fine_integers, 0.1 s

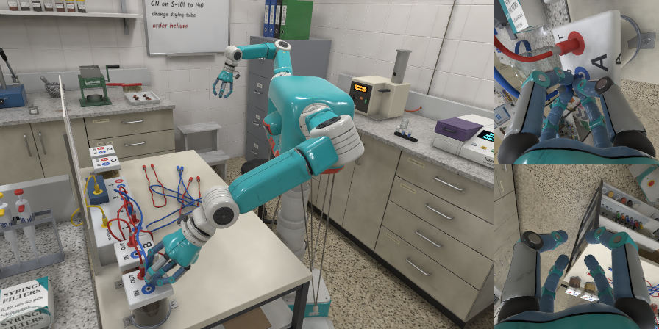R 330 -443 245, 29 0 -96, 1 100 0, 34, tips 0 -24 124, 24 0 123, 0 24 123, -24 0 123. L 495 687 127, 66 14 -74, -40 -77 -50, 3, tips 0 3 120, 15 0 121, 0 -14 121, -5 0 123. Base. Camera 366 1202 649, -10 -89 -44, -99 10 4
33021,-44318,24470,101,28451,21,3379,0,-2364,12371,2351,0,12328,0,2355,12315,-2352,0,12327,49473,68658,12699,-25035,8224,-8830,323,0,255,12004,1454,0,12102,0,-1408,12115,-541,0,12258,0,0,0

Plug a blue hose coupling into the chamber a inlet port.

33009,-44320,24475,103,28457,20,3390,0,-2366,12369,2378,0,12354,0,2368,12347,-2380,0,12354,49682,68931,12176,-25021,8242,-8831,0,0,-1855,10200,-1746,-200,9602,-100,1897,9314,2973,0,8749,-2,1,-2
